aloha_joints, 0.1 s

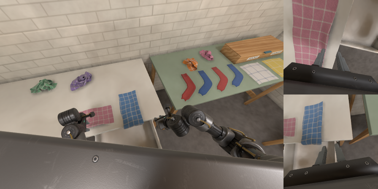R joints 23 26 -57 126 -74 -70 112, 368 -75 946, 44 33 -83, 52 -85 -6, 27. L joints -12 -9 32 123 -2 -105 -101, 283 389 886, 5 2 -100, -93 -36 -5, 36. Torso joints 915. Base. Head 6 57. Camera 119 7 1597, 54 5 -84, 10 -99 0
[-0.204, -0.152, 0.564, 2.142, -0.029, -1.839, -1.759, 0.33, 0.406, 0.454, -0.987, 2.202, -1.284, -1.225, 1.948, 0.24, 0.915, 0.000, 0.000, 0.000, 0.100, 0.999]

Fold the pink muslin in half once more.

[-0.188, -0.143, 0.562, 2.101, -0.029, -1.823, -1.754, 0.33, 0.406, 0.453, -0.987, 2.202, -1.285, -1.225, 1.949, 0.24, 0.915, 0.000, 0.000, 0.000, 0.101, 0.999]
